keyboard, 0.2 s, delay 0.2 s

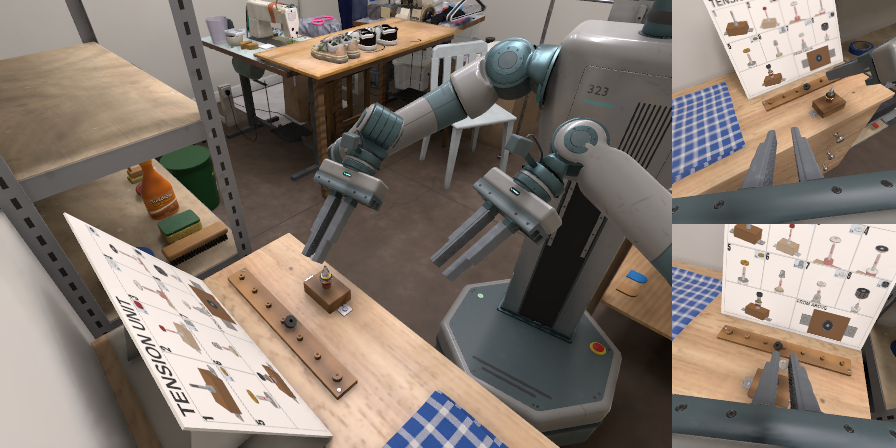R -60 485 519, -49 65 -58, -77 0 64, 15. L 157 455 448, -72 64 -27, -35 0 93, 24. Base. Camera 600, -3 63 78, 100 4 0

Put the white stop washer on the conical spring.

R> x5
